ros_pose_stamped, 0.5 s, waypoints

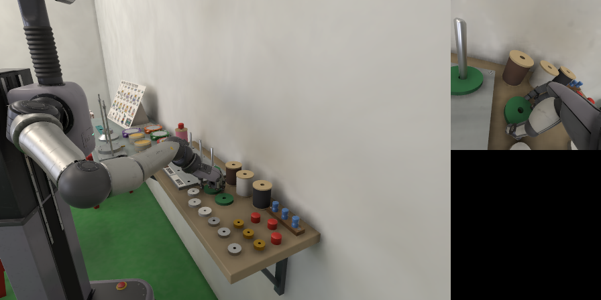R 505 -51 12, 7 34 -94, 98 -21 0, 37, tips 13 4 105, 12 71 105, 5 37 62, -9 34 55. Base. Camera 491 -835 462, 7 92 -38, 100 -7 -1
pose: {position: {x: 0.5052, y: -0.0511, z: 0.0122}, orientation: {x: -0.767, y: -0.618, z: -0.136, w: 0.110}}
gripper: {position: 0.0373}
thumb: {thumb_x: 0.0127, thumb_y: 0.0040, thumb_z: 0.1045}
index: {index_x: 0.0123, index_y: 0.0711, index_z: 0.1053}
middle: {middle_x: 0.0054, middle_y: 0.0365, middle_z: 0.0624}
ring: {ring_x: -0.0086, ring_y: 0.0342, ring_z: 0.0552}
base: {forward: 0.0000, left: 0.0000, turn_left: 0.000}

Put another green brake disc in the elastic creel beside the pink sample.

pose: {position: {x: 0.5055, y: -0.0510, z: 0.0355}, orientation: {x: -0.767, y: -0.618, z: -0.136, w: 0.109}}
gripper: {position: 0.0193}
thumb: {thumb_x: 0.0135, thumb_y: 0.0212, thumb_z: 0.1035}
index: {index_x: 0.0142, index_y: 0.0539, index_z: 0.1033}
middle: {middle_x: 0.0054, middle_y: 0.0365, middle_z: 0.0599}
ring: {ring_x: -0.0086, ring_y: 0.0342, ring_z: 0.0522}
base: {forward: 0.0000, left: -0.0003, turn_left: 0.000}
